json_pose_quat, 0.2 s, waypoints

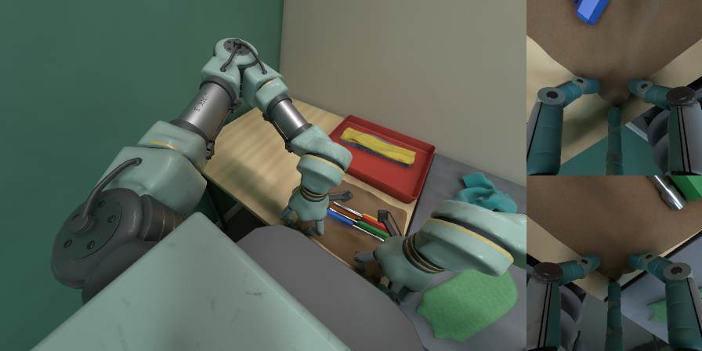R 320 -101 16, 0 0 -100, 26 -97 0, 40, tips 0 -28 147, 24 14 146, -24 14 147. L 319 105 16, 0 0 -100, -26 -97 0, 40, tips 0 28 146, 24 -14 146, -24 -14 146. Base. Camera 84 49 480, 49 41 -77, 64 -77 0
{"right": {"position": [0.320, -0.101, 0.016], "rotation": [0.000, 0.992, 0.129, -0.001], "gripper": 0.040, "thumb": [0.000, -0.028, 0.147], "index": [0.024, 0.014, 0.146], "middle": [-0.024, 0.014, 0.147]}, "left": {"position": [0.319, 0.105, 0.016], "rotation": [0.000, 0.991, -0.132, 0.001], "gripper": 0.040, "thumb": [0.000, 0.028, 0.146], "index": [0.024, -0.014, 0.146], "middle": [-0.024, -0.014, 0.146]}, "base": [0.000, 0.000, 0.000]}

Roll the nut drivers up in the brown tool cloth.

{"right": {"position": [0.320, -0.100, 0.014], "gripper": 0.041, "thumb": [0.000, -0.029, 0.147], "index": [0.025, 0.014, 0.146]}, "left": {"position": [0.320, 0.105, 0.014], "thumb": [0.000, 0.029, 0.146], "index": [0.024, -0.014, 0.147]}}
